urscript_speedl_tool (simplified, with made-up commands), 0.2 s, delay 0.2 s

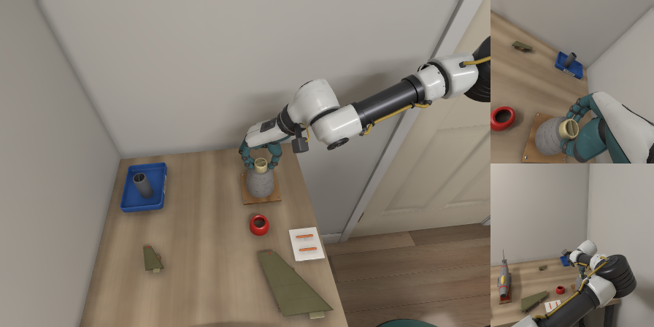R 24 544 460, 0 100 0, -98 0 21, 35, tips 14 21 124, 24 71 126, 6 72 125, -10 43 56, -22 41 51. Base. Camera 652, -2 76 65, 100 3 0

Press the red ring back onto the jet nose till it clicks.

speedl(in_tool([-0.001, -0.002, -0.039, 0.00, 0.00, 0.00]), a=5)
rq_move(138)
set_thumb([0.000, 0.000, 0.000])
set_index([0.000, 0.000, 0.000])
set_middle([0.000, 0.000, 0.000])
set_ring([0.000, -0.004, 0.008])
set_little([0.000, -0.001, 0.006])
set_base([0.000, 0.000, 0.00])
